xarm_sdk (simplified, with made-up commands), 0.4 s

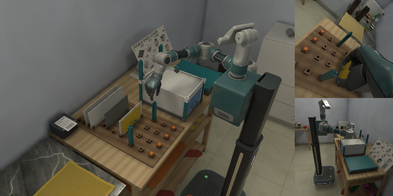R 454 113 988, 0 -1 -100, -9 100 -1, 23, tips 15 20 124, 15 73 125, 6 43 74, -10 40 66, -22 39 60. Base. Camera -305 1093 2010, 49 -59 -64, -77 -64 0
arm.set_servo_cartesian([453.9, 113.4, 987.9, -179.7, -0.1, -175.0])
arm.set_gripper_position(202)
arm.move_thumb(15.1, 20.4, 124.3)
arm.move_index(15.0, 73.4, 125.5)
arm.move_middle(6.3, 43.1, 73.8)
arm.move_ring(-9.9, 40.0, 66.0)
arm.move_little(-21.7, 39.2, 59.8)
base.move(0.0, 0.0, 0.0)

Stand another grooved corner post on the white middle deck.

arm.set_servo_cartesian([454.1, 114.1, 984.4, -179.6, -0.1, -175.1])
arm.set_gripper_position(205)
arm.move_thumb(15.2, 20.6, 124.8)
arm.move_index(14.9, 73.3, 125.5)
arm.move_middle(6.2, 44.1, 73.3)
arm.move_ring(-9.9, 40.0, 66.2)
arm.move_little(-21.5, 39.2, 59.8)
